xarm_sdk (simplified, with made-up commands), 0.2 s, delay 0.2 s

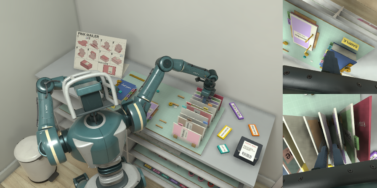R 48 -718 131, 0 1 -100, 49 -87 -1, 16. L 332 -222 147, 9 -41 -91, 76 62 -20, 0. Base. Camera -722 157 1233, 64 -34 -69, -47 -88 1
right.set_servo_cartesian([48.0, -718.0, 131.1, -179.7, -0.5, 29.5])
right.set_gripper_position(123)
left.set_servo_cartesian([331.8, -222.3, 146.8, -167.5, 21.7, 133.6])
left.set_gripper_position(0)
base.move(0.0, 0.0, 0.0)

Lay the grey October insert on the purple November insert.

right.set_servo_cartesian([47.7, -717.6, 127.2, -179.7, -0.4, 29.4])
right.set_gripper_position(0)
left.set_servo_cartesian([331.8, -222.1, 146.7, -167.5, 21.7, 133.6])
base.move(-0.1, 0.1, 0.0)
